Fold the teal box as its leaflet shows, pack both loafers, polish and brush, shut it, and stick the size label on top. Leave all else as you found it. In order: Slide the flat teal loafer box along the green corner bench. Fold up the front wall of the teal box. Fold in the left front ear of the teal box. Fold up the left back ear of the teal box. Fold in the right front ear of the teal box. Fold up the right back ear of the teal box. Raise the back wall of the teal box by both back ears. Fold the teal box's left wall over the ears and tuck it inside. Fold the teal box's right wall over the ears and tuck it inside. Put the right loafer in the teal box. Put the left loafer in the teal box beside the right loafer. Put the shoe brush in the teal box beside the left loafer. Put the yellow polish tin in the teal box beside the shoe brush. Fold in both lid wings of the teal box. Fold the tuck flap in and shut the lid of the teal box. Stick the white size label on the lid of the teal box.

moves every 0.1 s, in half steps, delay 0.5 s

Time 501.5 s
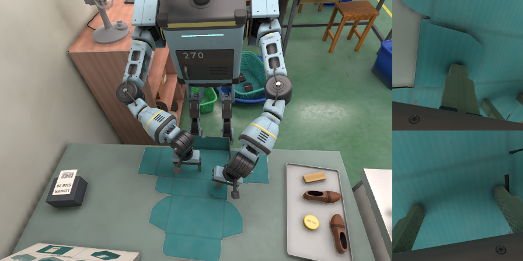C552 R466733372499600500401499512089e413662425 L497731351459591506410459511000e560653407

L503504497
hold
hold
hold
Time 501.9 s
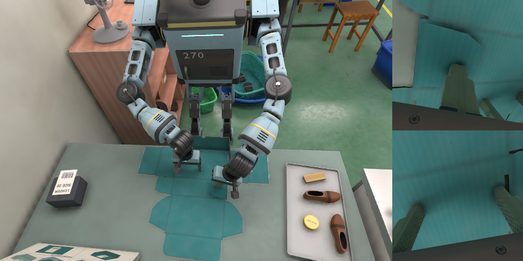C552 R466733372499600499401499512089e413662425 L497731351459591506410459511000e560653407

R490496506500502500500 L503498503501500498500
R481472511500504500481 L507492506500500494500
R472444520497504497500 L508484508498502491500
R470430536495504497460 L509482513498502491500
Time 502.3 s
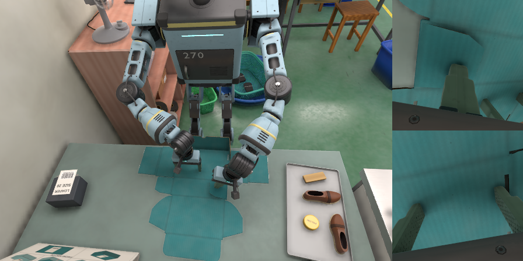C552 R466733372499600499401499512089e413662425 L497731351459591506410459511000e559653407

R470432546495502497472e429470519 L509488513500500492500
R473438549493500496463e435470520 L505492512500500492500
R476442554492500498500 L501496521499502487500
R480446563492500498480 L496498532499502479510
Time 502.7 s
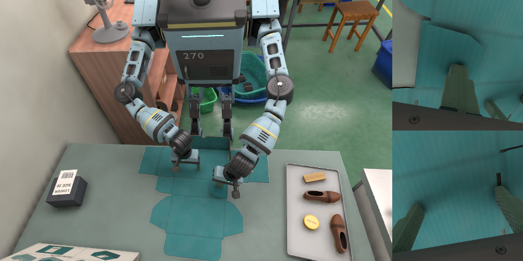C552 R465732373499600500401499513090e410661426 L498731351460591506409460511000e562652406

R490462578492500498500 L491500541499500473509e481462493
R502480589492500500495 L491500543497500472531
R510494596492500500500 L491506535496500476500
R512502596492500500495e483510516 L492512523498500483540
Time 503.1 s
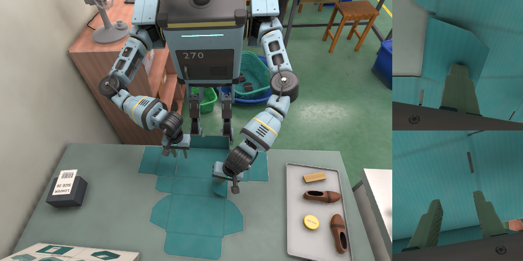C552 R458716382502600494401503515033e394655430 L500727353467594505407466512000e564647406

R512518588492502500500 L490514514499500487500
R510536573494502500500 L491512512499500489535
R505564543496500499500 L491512512498500491500
R500584515 L491516510500500492521
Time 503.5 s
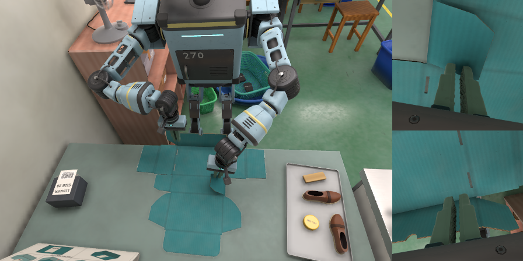C552 R456707399502599487401504515005e384653436 L498727361484599503402484513015e561640404

R498578501499500498500 L492524508500500492500
R499556498e501520513 L494530507500500494500
R500530500 L497534503
L503544505
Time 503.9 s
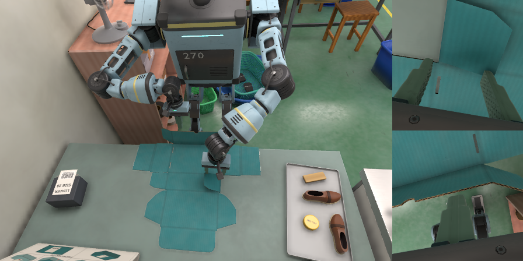C552 R459710416502598480401505515000e381658439 L497729365494600502401494513061e556639404

L503546505
hold
R498502493 L505544505
hold
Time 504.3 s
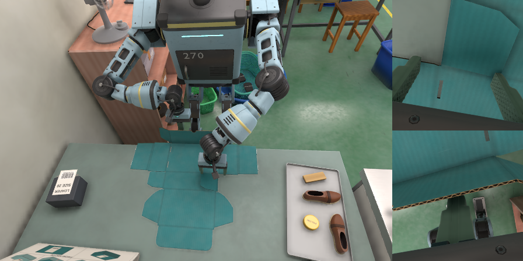C552 R458726419503598478401506515000e381665444 L495732367500600500401500513089e551640404

hold
hold
R498498491
R497498489
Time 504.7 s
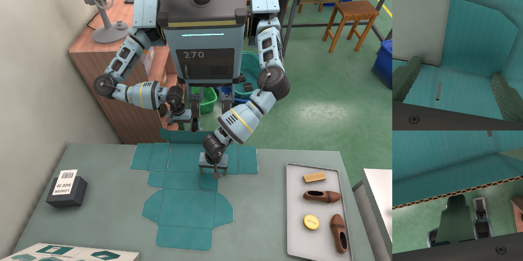C552 R459728420503598478401506515000e382665444 L494732367495600500401496513088e553641404

hold
hold
R498500493
hold
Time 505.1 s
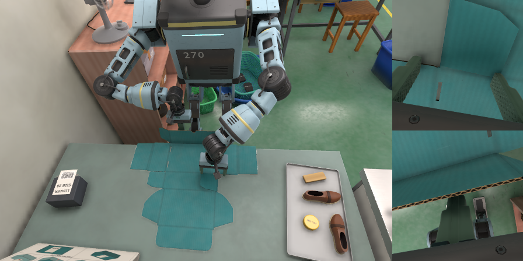C552 R459728420503598478401506515000e381666444 L494733367494600500401494513088e554642404

R495500497 L505540505
R477500509500498500500 L509528506502498484500
R455502523500494500500 L514510510502494484500
R445500529501494498500 L522488510504494486500e501476498
R451498531501494498500 L534466505e513462497
R472500522 L544450497500498494500
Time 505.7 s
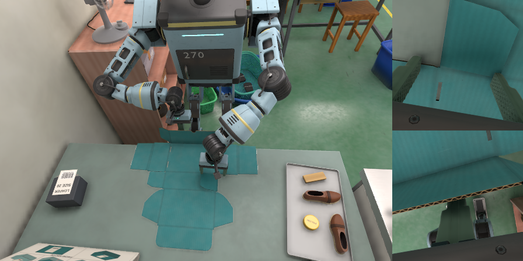C552 R459727419503598478401506515000e381665444 L494733367494600500401494513088e554642404

L554454498
L563472504
R501502498 L565486513
L551498526
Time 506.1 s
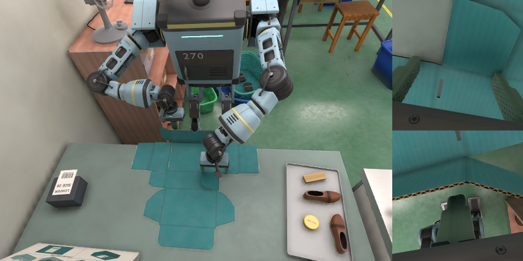C552 R450728423504598479401507512000e373663450 L496732368498600501401498511090e555639404

L529508532
L491514527e496498499
R499502502500500500500 L458520518e463506492
L428524514e436518492
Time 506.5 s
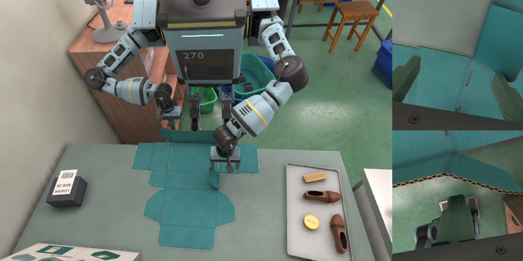C552 R447727426505598479401507510000e370662454 L510722368501600501400500510089e565631404

L411530516
L405532515
L412536514
R500502500 L433532510
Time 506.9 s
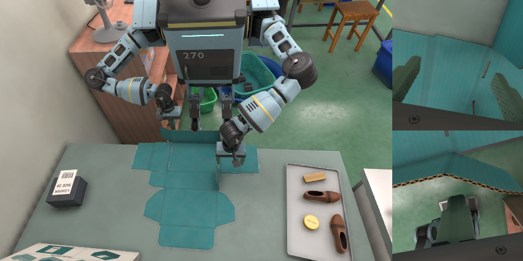C552 R447727426505598479401507510000e370662454 L512723373501600501400501510089e572629405

L457532505
L481534503e472522505
L496534501
L502532501
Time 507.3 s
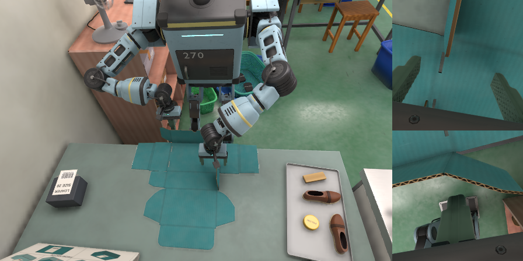C552 R447727426505598479401507510000e370661454 L494729377501600501400501510089e557635404

hold
hold
hold
hold
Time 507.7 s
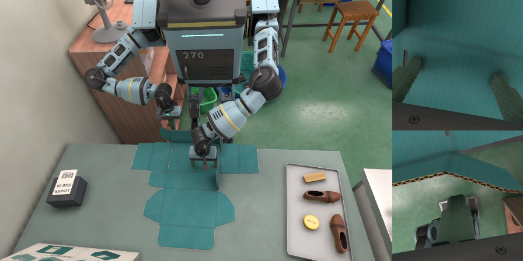C552 R447727426505598478401507510000e370661454 L485734378500600501400500510089e546640405

hold
hold
R499500496
hold
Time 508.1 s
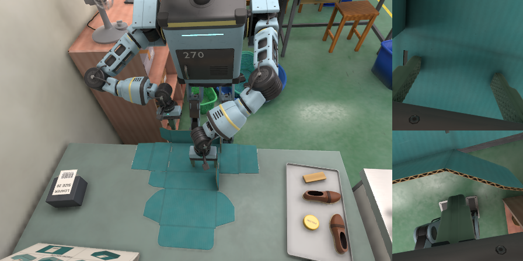C552 R447728426505598479401507510000e370662454 L485734378500600500400500510089e546641405

hold
R475508485501498498500 L502528501
R451514473 L502526501
R439512457501500496500
R440506443501500496500e472466522
R461502428505498489500
R490502419511498482500
R524502422514498479500
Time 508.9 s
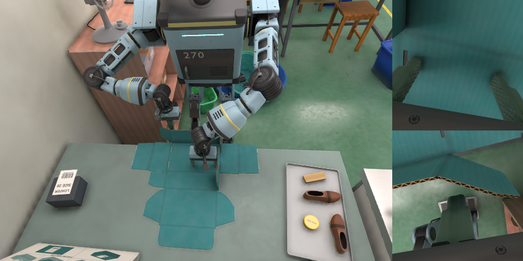C552 R444729425506598479401508509000e369661455 L485734378500600501400500510089e546641405

R552502435515496481500
R571500465518496494500 L503526503
R578500495521496507500e566510428
R568500518517496513500
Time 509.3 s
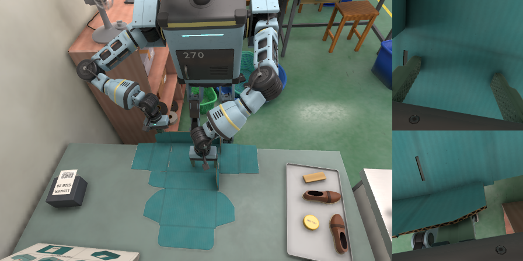C552 R434730415510598480401512509000e363655460 L485734378500600500400500510089e546641405

R548502531513498512500
R523502524509500506500
R505502505
R484502483495500495500
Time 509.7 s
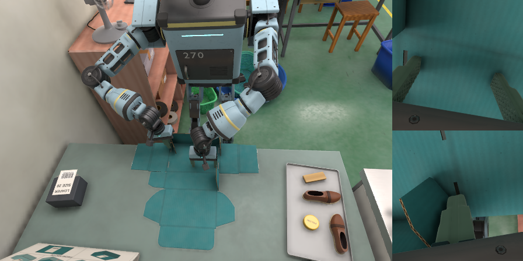C552 R443730402522597493403522509000e371657450 L485734377500600500400500509089e546641405

R465502468488502491500
R438500461485502494500
R420498457486502498500
R419498444492502506500
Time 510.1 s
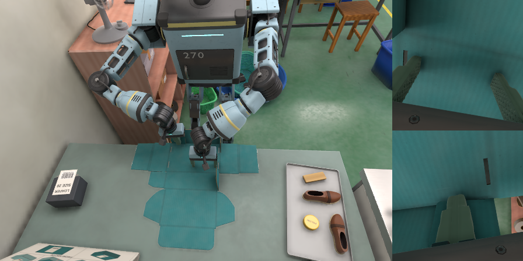C552 R454729407514599503401514509000e380658441 L485734377500600500400500509089e546641405

R427498431501500513500e504478486
R436498421506500516500
R438500420508500517500
R440504422508500517500
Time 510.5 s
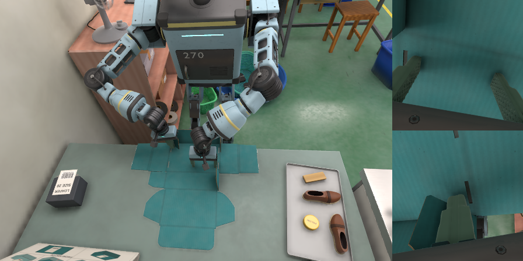C552 R444729400518598495402519509000e375657445 L485734377500600500400500509089e546641405

R442502421507500514500
R455506426504500509500
R469512434500500506500
R484518457
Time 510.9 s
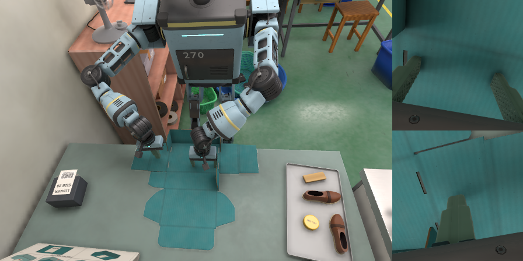C552 R430728388511599495401511509000e374653445 L485734377500600500400500509089e546641405

R495522480
R498526493
R499526496
R501518498
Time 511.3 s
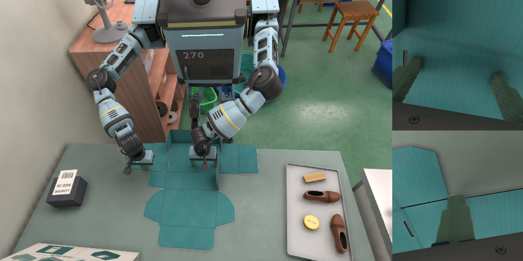C552 R417729370501600500400501510000e382652437 L485734377500600500400500509089e546641405

R501508498
hold
hold
R506506493
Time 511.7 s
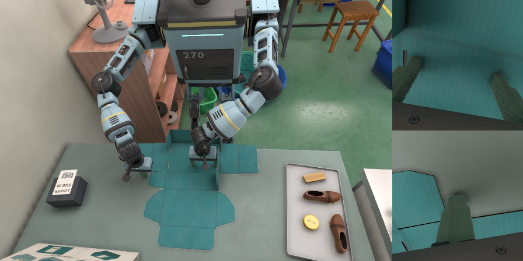C552 R416732366500600500400500510000e387655434 L485734377500600500400500509089e546641405

R511504488500498500500
R518502488e513494489
R517502492
R511502497
R505502497501500498500
hold
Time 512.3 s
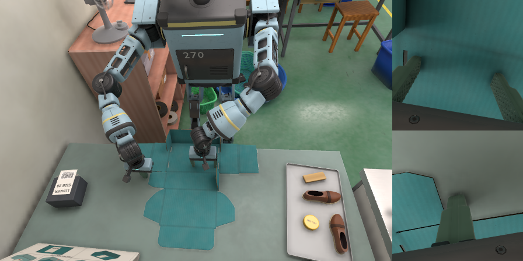C552 R416734366500600500400500510000e388656434 L485734377500600500400500509089e546641405

hold
R507490498499500489500
R511478499499500479500
R517472498499500471500
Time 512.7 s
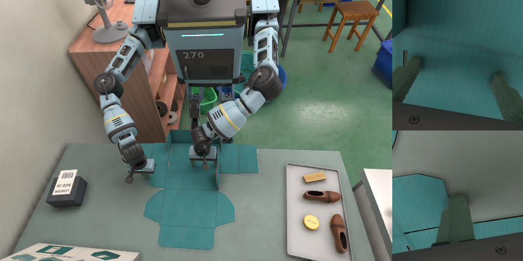C552 R419734365499600500400499509000e390655432 L485734377500600500400500509089e546641405

R521470497498500467500
R530470497497500464500
R538472495497498464500
R551478495498498467500
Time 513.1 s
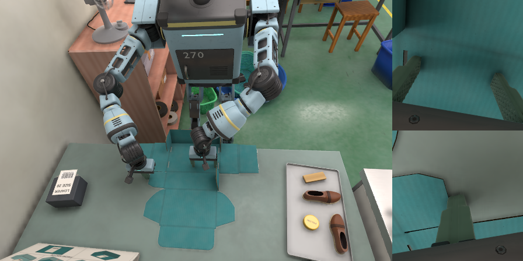C552 R419733365502600499400502509000e389655433 L485734377500600500400500509089e546641405

R563488496499498473500
R562494493498500483500
R566500492e523504483
R568512493e533504477
